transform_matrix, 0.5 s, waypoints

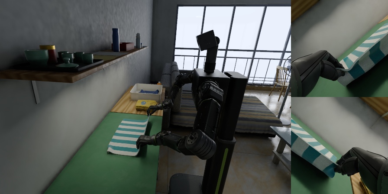R 453 -220 851, 47 12 -87, 87 10 49, 0, tips 13 35 105, 19 45 106, 4 41 105, -11 38 102, -24 40 92. L 451 218 850, 48 -12 -87, -87 9 -49, 0, tips 12 -33 104, 18 -42 105, 3 -39 106, -11 -38 102, -24 -40 92. Base. Camera 288 1062 1500, 14 -93 -35, -99 -16 2
right matrix: -0.144 0.868 0.474 0.453 0.988 0.096 0.125 -0.220 0.063 0.486 -0.872 0.851; gripper: 0.000; thumb: 0.013 0.035 0.105; index: 0.019 0.045 0.106; middle: 0.004 0.041 0.105; ring: -0.011 0.038 0.102; little: -0.024 0.040 0.092
left matrix: -0.136 -0.869 0.475 0.451 -0.989 0.089 -0.121 0.218 0.063 -0.486 -0.871 0.850; gripper: 0.000; thumb: 0.012 -0.033 0.104; index: 0.018 -0.042 0.105; middle: 0.003 -0.039 0.106; ring: -0.011 -0.038 0.102; little: -0.024 -0.040 0.092
base: 0.000 0.000 0.000

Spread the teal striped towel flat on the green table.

right matrix: -0.162 0.832 0.531 0.416 0.986 0.120 0.114 -0.220 0.031 0.542 -0.840 0.806; thumb: 0.020 0.080 0.073; index: 0.015 0.016 0.090; middle: 0.004 0.030 0.098
left matrix: -0.153 -0.831 0.535 0.413 -0.988 0.112 -0.109 0.217 0.031 -0.545 -0.838 0.805; thumb: 0.020 -0.074 0.074; index: 0.014 -0.017 0.090; middle: 0.005 -0.026 0.097; ring: -0.011 -0.039 0.102; little: -0.023 -0.040 0.092
